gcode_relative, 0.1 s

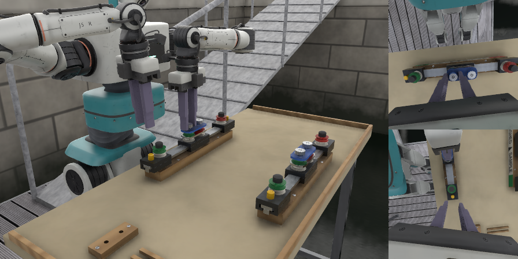R 336 -216 178, 2 8 -100, 96 -27 0, 34. L 338 -28 115, 0 0 -100, -3 100 0, 33. Base. Camera 930 -832 463, -54 77 -34, 82 58 -1

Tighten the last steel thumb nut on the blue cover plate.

T2 G91 G1 X0.0 Y0.0 Z0.0 A0.0 B0.0 C12.7 S33.1
